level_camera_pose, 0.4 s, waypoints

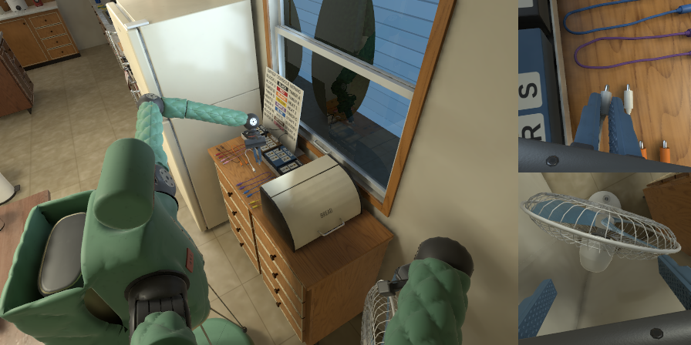R 271 713 281, 0 100 0, -29 0 96, 110. L -103 1084 1262, 11 86 -49, -99 4 -16, 10. Base. Camera 1142, -6 68 73, 100 9 0
R568678320500600500471500596110 L474771565511586451401504484010 B500500500

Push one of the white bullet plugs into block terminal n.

L479758565508599486400507493000
